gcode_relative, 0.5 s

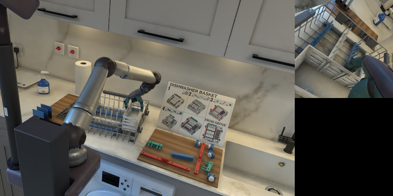R 608 -69 126, 1 -11 -99, -11 99 -11, 74, tips 15 2 124, 24 92 125, 7 91 125, -10 43 56, -22 42 51. Base. Camera -629 -481 900, 85 23 -47, 33 -94 13

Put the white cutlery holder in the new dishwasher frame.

G91 G1 X0.4 Y-0.4 Z-7.9 A-0.2 B1.0 C-0.4 S59.1
